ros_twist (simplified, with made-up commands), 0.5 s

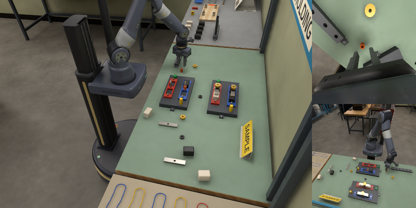R 378 238 910, 1 -1 -100, 94 -33 1, 34. Base. Camera 631 -1111 1816, -23 70 -67, 96 26 -6

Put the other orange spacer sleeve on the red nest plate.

twist: {linear: {x: -0.003, y: 0.009, z: -0.024}, angular: {x: 0.00, y: 0.00, z: -0.03}}
gripper: {position: 0.034}
cmd_vel: {linear: {x: 0.000, y: 0.000}, angular: {z: 0.000}}
